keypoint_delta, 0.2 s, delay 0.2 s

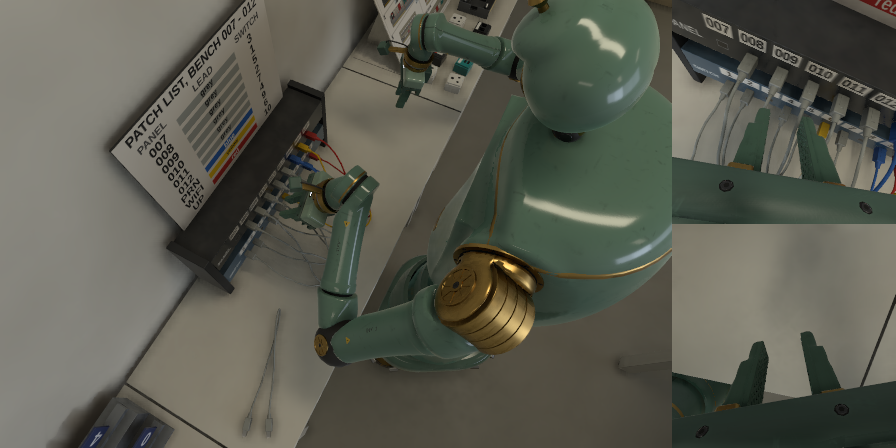R 158 842 748, -17 98 1, 5 0 100, 33. L -121 799 400, -70 69 18, 26 0 97, 28. Base. Camera 998, -2 91 41, 100 2 0

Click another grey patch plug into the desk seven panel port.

R500500500500500500500500500 L465528414488497481500496479 B500500500
